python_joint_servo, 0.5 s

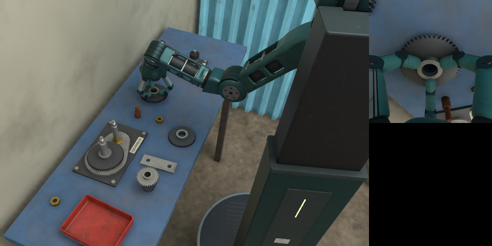R joints -74 32 74 -31 -80 -129, 273 480 14, 0 0 -100, -93 -37 0, 34, tips 0 -26 136, 22 12 135, -21 12 135. Torso joints 684. Base. Camera -676 301 897, 68 4 -74, 9 -100 3
arm.servo_j([-1.296, 0.553, 1.298, -0.539, -1.404, -2.260])
arm.gripper.move(0.034)
arm.move_thumb(0.000, -0.026, 0.136)
arm.move_index(0.022, 0.012, 0.135)
arm.move_middle(-0.021, 0.012, 0.135)
torso.move(0.684)
base.move(0.000, 0.000, 0.000)

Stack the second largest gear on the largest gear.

arm.servo_j([-1.422, 0.620, 1.509, -0.515, -1.622, -2.429])
arm.gripper.move(0.019)
arm.move_thumb(0.000, -0.011, 0.127)
arm.move_index(0.002, 0.001, 0.122)
arm.move_middle(-0.002, 0.002, 0.122)
